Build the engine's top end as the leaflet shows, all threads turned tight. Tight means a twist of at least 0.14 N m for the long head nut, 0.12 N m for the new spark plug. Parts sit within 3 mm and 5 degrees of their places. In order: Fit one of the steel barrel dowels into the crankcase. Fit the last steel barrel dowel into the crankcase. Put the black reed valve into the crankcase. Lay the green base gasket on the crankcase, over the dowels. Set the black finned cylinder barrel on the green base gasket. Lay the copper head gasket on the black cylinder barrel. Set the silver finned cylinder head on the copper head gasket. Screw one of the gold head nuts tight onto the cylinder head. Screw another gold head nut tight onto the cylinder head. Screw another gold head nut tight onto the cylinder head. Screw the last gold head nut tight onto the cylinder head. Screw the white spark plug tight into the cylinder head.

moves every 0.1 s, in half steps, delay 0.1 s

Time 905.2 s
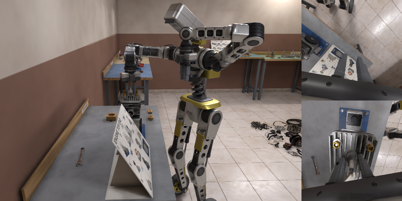C519 R468602576500600500593500535032e468546648 L539569524500600500549500413024e609514507

R500500500500404500500
R500500500500384500500
R500500500500382500500
R500500500500382500500
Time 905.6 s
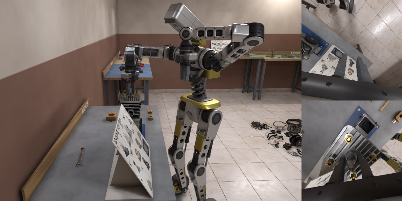C519 R468602576500600500550500587032e468547648 L539569524500600500549500413024e609514507

R500500500500380500500
R500500500500380500500
R500500500500380500500
R500500500500380500500
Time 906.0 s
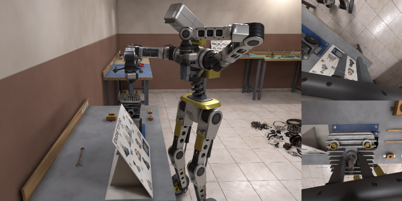C519 R468602576500600500466500594032e467548648 L539569524500600500549500413024e609514507

R500500500500380500500
R500500500500382500500
R500500500500382500500
R500500500500380500500e500498500
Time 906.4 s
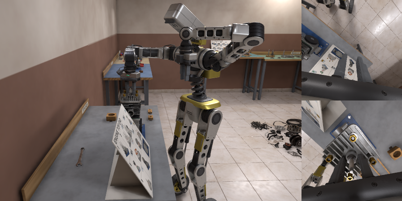C519 R468602576500600500406500535032e467549648 L539569524500600500549500413024e609514507

R500500500500380500500
R500500500500380500500
R500502500500380500500
R500500500498382499500
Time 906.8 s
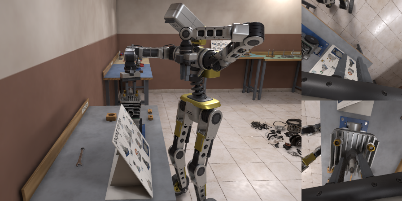C519 R468603576500600500413500450032e467549648 L539569524500600500549500413024e609514507

R500500500498382499500
R500500500500380500500
R500500500500380500500
R500500500500380500500
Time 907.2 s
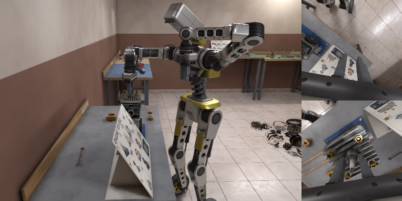C519 R468603576500600500483500402032e467550648 L539569524500600500549500413024e609514507

R500500500500382500500
R500500500500382500500
R500500500500392500500
R500500500500432500500
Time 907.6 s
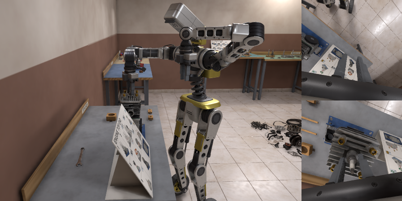C519 R468603576500600500563500423032e467551648 L539569524500600500549500413024e609514507

R500500500500476500483
hold
hold
hold
R500500500500510500493
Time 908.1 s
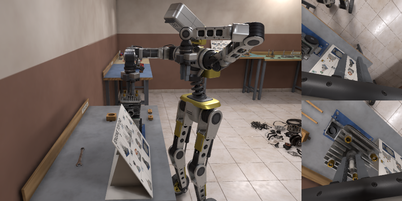C519 R468603576500600500577500436020e467551648 L539569524500600500549500413024e609514507

R500500500500552500504
R500500500500596500500
R500500500500616500500e500494500
R497500501500620500500
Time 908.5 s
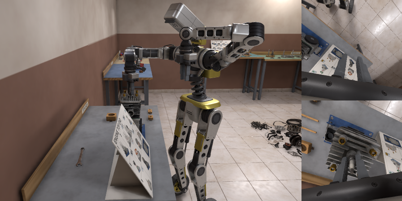C519 R468603576500600500550500413020e467551648 L539569524500600500549500413024e609514507

R499500502500620500500
R499500502500620500500
R499500502500618500500
R499500502500620500500
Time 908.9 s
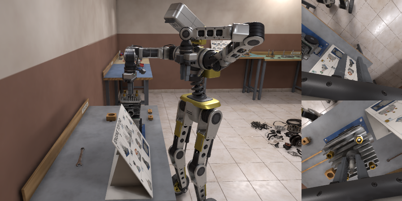C519 R468603576500600499466500406020e467550648 L539569524500600500549500413024e609514507

R499500502501620498500
R498500503501620498500e500492500
R500500504500620500500
R500500504502620501500
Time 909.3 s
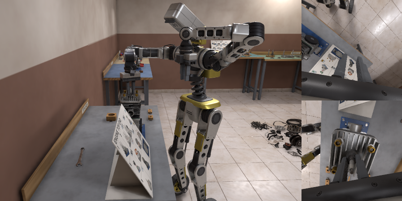C519 R468603576500600499406500466020e467550648 L539569524500600500549500413024e609514507

R500500504501618498500
R501500503501618498500
R501500503501620498500
R503500504501620498500
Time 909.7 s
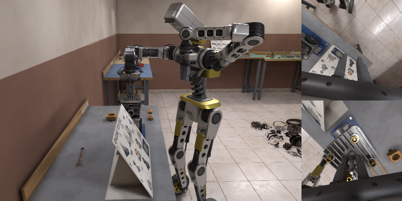C519 R468603576500600499413500550020e467549648 L539569524500600500549500413024e609514507

R503500504501620498500
R503500504501620498500e501490498
R503500502501618498500
R503500502501618498500
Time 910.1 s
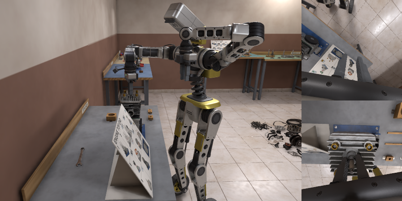C519 R468603576499600499483500599020e467548648 L539569524500600500549500413024e609514507

R503500502499620497500
R502500501499620497500
R502500501501618498500
R502500501501608498500
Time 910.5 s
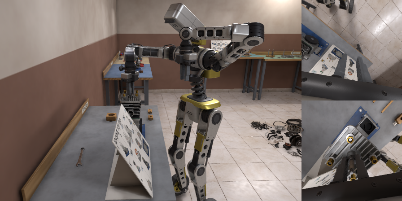C519 R468603576500600500564501577020e468547648 L539569524500600500549500413024e609514507

R502500501500566500500
R502500501500524500500
hold
hold
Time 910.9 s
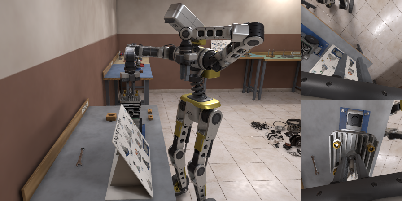C519 R468603576500600500593500535020e468547648 L539569524500600500549500413024e609514507

R500500500501500498512
hold
hold
hold
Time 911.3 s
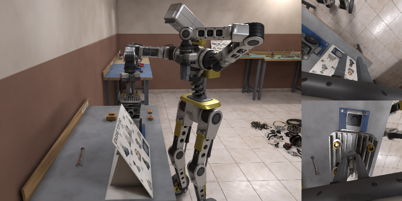C519 R468603576500600500594500535020e468547648 L539569524500600500549500413024e609514507

hold
hold
hold
hold
R501500498500488500500
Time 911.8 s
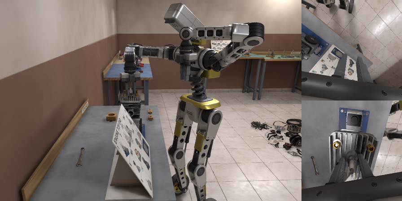C519 R468603576500600500594500535032e468547648 L539569524500600500549500413024e609514507

R501500498500446500500
R500500500500406500500
R499500502498386499500
R499500502498380499500
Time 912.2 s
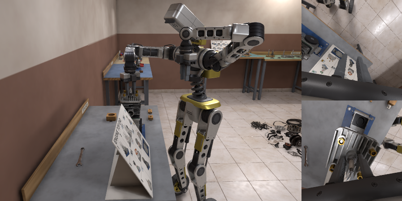C519 R468603576500600500575500566032e468547648 L539569524500600500549500413024e609514507

R500500500499380502500
R501500498499380502500
R501500498500380500500
R500500500500382500500
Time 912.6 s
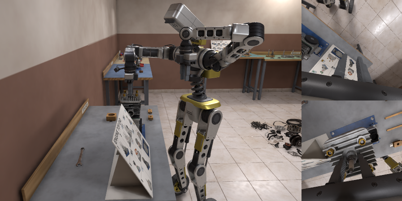C519 R468603576500600500498500600032e467548648 L539569524500600500549500413024e609514507

R500500500500382500500
R500500500500380500500
R500500500500380500500
R500500500500380500500
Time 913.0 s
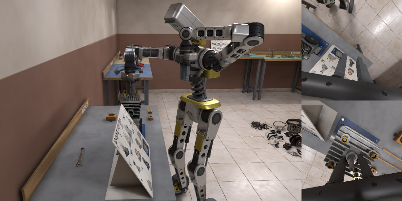C519 R468603576500600500422500563032e467549648 L539569524500600500549500413024e609514507

R500500500500380500500e500498500
R500500500500382500500
R500500500498382499500
R500500500498380499500
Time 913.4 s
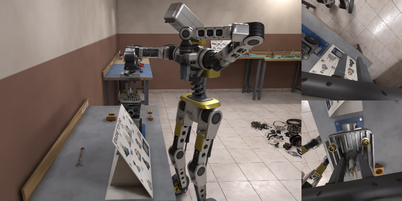C519 R468603576500600500402500481032e467549648 L539569524500600500549500413024e609514507

R499500502500380500500
R500500500500380500500
R500500500500380500500
R500500500500382500500
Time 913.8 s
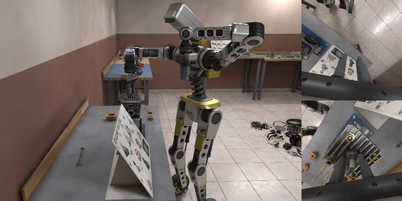C519 R468603576500600500452500412032e467550648 L539569524500600500549500413024e609514507

R500500500500382500500
R500500500500380500500
R500500500500380500500
R500500500500392500500
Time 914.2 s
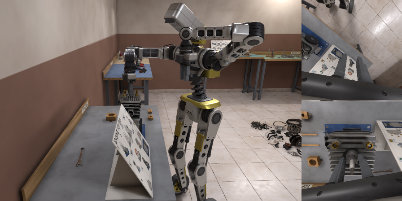C519 R468603576500600500536500407032e467551648 L539569524500600500549500413024e609514507

R500500500500434500500
R500500500500476500483
hold
hold
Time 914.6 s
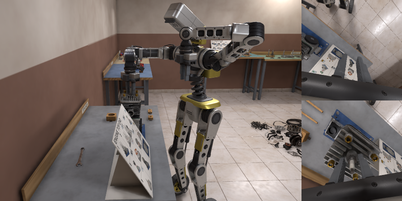C519 R468603576500600500577500437027e467551648 L539569524500600500549500413024e609514507

hold
R500500500500510500500
R500500500500550500493
R500500500500588500504
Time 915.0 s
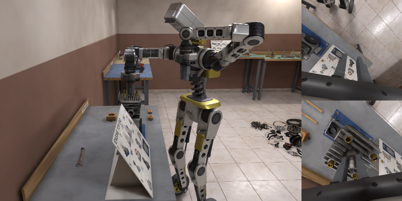C519 R468603576500600500576500435020e467551648 L539569524500600500549500413024e609514507

R500500500500606500500
R499500502500610500500e500494500
R499500502500610500500
R499500502500610500500
